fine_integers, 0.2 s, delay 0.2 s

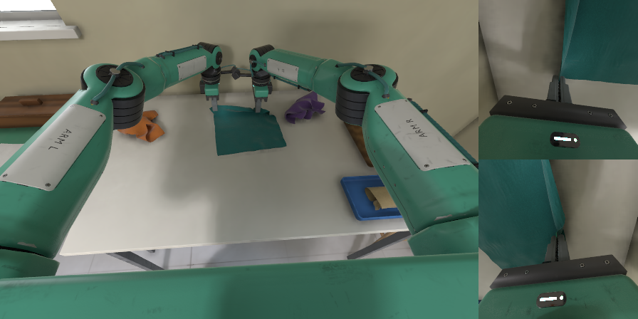R 796 -114 33, -1 1 -100, 100 1 -1, 3. L 801 63 43, 0 -1 -100, -100 -1 0, 2. Head -3 53. Camera 133 -4 572, 60 -3 -80, -5 -100 0
79601,-11363,3266,-22027,-22177,-2,278,80071,6261,4327,22291,-22014,47,197,-495,9227

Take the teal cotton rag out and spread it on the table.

79863,-11551,3201,-22128,-22233,23,36,80381,6507,4123,22394,-22080,122,0,-488,9227
